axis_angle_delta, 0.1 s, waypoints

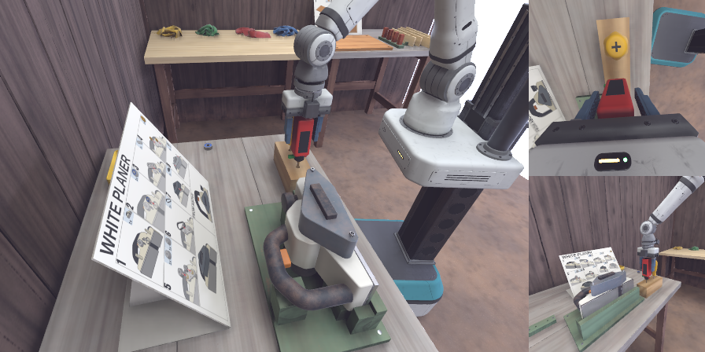R 504 202 153, 0 0 -100, -98 -21 0, 64. Base. Camera 620 842 537, -3 -78 -63, -100 0 4

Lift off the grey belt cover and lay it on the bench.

position: 0.0 0.0 1.5; rotation: 0.38 0.15 -0.91 0.7
base: 0.0 0.0 0.0
